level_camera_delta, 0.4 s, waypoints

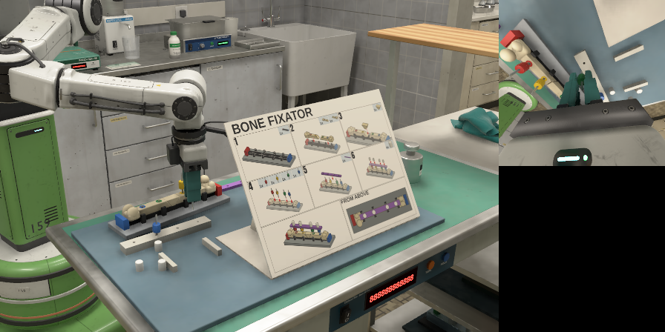R -123 505 1081, 0 100 4, 33 4 -94, 15. Base. Camera 599, 0 38 93, 100 0 0

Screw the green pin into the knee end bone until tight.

R476487512499404496485
